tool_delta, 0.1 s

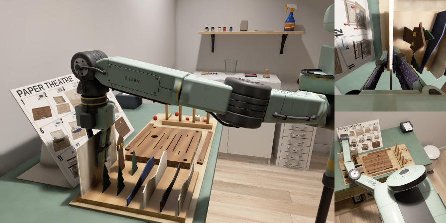R -183 327 609, 0 100 0, 96 0 -27, 10. Base. Camera 1229, 0 31 95, 100 0 0

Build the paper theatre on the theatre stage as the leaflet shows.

R500500500500500500490 B500500500
